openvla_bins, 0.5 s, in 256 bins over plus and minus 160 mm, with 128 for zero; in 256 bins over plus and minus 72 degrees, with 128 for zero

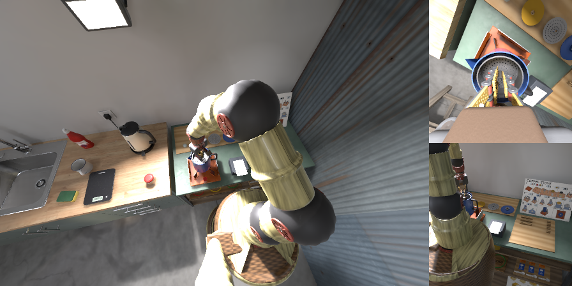R -84 85 889, 0 50 86, 68 -63 37, 10. Base. Camera 1899, 0 -50 -87

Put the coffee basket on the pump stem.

128 133 138 128 128 128 45 128 128 128
